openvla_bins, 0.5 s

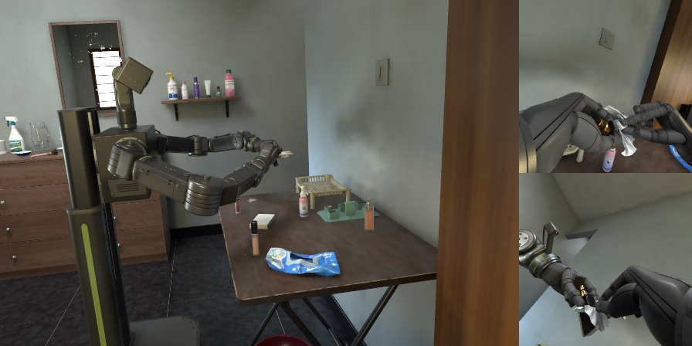R 51 -68 1482, 40 12 91, 21 -98 4, 0, tips 13 34 105, 14 45 106, 5 36 58, -8 35 51, -18 34 46. L 52 -69 1518, 20 63 -75, -94 34 3, 14, tips 12 -24 104, 20 -50 106, 6 -51 105, -9 -36 47, -18 -35 43. Base. Camera 1252, -6 -97 -22

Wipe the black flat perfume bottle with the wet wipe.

128 129 123 130 128 131 0 128 128 128 128 128 128 128 128 128 128 128 128 128 128 128 124 127 127 145 139 97 0 128 128 128 128 128 128 128 128 128 128 128 128 128 128 128 128 128 128
